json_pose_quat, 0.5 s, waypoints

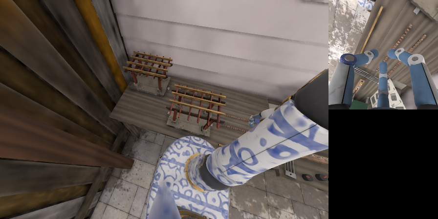R 341 -232 266, -4 -1 -100, 100 0 -4, 22, tips 0 -19 147, 16 9 147, -17 9 146. Base. Camera 3 170 825, 47 14 -87, 29 -96 0
{"arm": {"position": [0.341, -0.232, 0.266], "rotation": [0.012, -0.707, -0.707, 0.015], "gripper": 0.022, "thumb": [0.000, -0.019, 0.147], "index": [0.016, 0.009, 0.147], "middle": [-0.017, 0.009, 0.146]}, "base": [0.000, 0.000, 0.000]}

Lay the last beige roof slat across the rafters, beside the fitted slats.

{"arm": {"position": [0.295, -0.304, 0.190], "rotation": [0.007, -0.707, -0.707, 0.008], "thumb": [0.000, -0.019, 0.146], "index": [0.017, 0.010, 0.147]}}
